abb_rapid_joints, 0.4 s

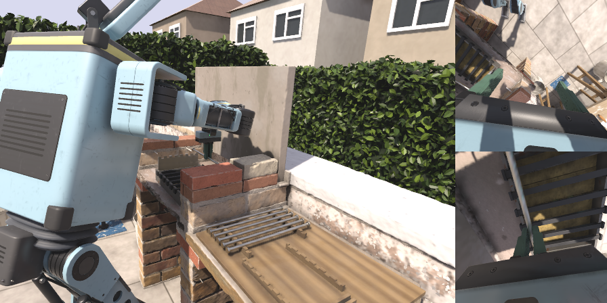R joints 96 23 -82 77 77 -90 -2, 559 -129 144, 0 0 -100, -82 57 0, 9. L joints 129 67 -78 124 115 -110 63, 342 308 400, 0 0 -100, 0 100 0, 110. Torso joints 464. Base. Camera -538 -707 506, 89 39 -26, 41 -91 5
T_ROB_R: MoveAbsJ [95.6,23.4,-82.0,77.4,77.5,-89.8,-2.2], vmax, fine, tool0;
T_ROB_R: g_MoveTo 9.2;
T_ROB_L: MoveAbsJ [129.4,67.2,-77.7,124.3,115.2,-110.3,62.7], vmax, fine, tool0;
T_ROB_L: g_MoveTo 110.0;
Set_torso [463.6];
Set_base [0.0,0.0,0.0];

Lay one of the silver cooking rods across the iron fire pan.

T_ROB_R: MoveAbsJ [94.7,23.3,-82.2,77.0,76.8,-89.0,-2.5], vmax, fine, tool0;
T_ROB_R: g_MoveTo 0.0;
